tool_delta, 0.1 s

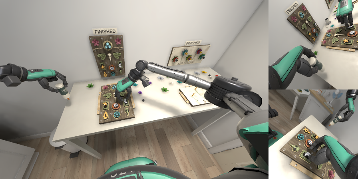R -54 424 338, -1 100 -1, -96 -1 -28, 19, tips 15 30 125, 24 64 125, 6 64 125, -10 40 66, -22 39 59. L -381 335 332, 5 99 10, -48 11 -87, 28, tips 15 -25 124, 24 -68 126, 6 -68 125, -10 -43 55, -22 -42 51. Base. Head -12 42. Camera 497, 1 72 69, 100 -1 0

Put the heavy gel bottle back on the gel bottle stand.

R500500487500500500500t500500499i500500500m500500500r500500500l500500500 L509510498500500500485t501491498i499504499m500504499r500500500l501501501 B500500500 E500499
